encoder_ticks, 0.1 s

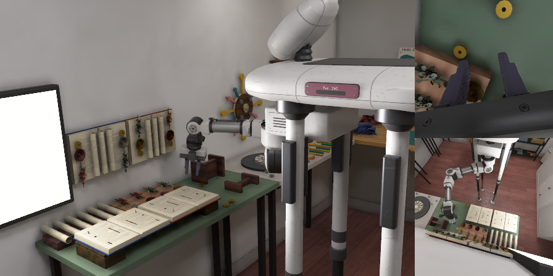R joints 63 89 -88 87 81 -82 -97, 826 -199 95, 21 -5 -98, -84 -52 -15, 37. Torso joints 546. Base. Camera -456 1153 723, 64 -73 -25, -76 -65 -5
2761,3058,1041,3037,2971,1119,948,37,546,0,0,2048

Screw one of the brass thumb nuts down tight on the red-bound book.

2711,3046,1035,2892,2990,1050,1092,37,546,0,0,2048
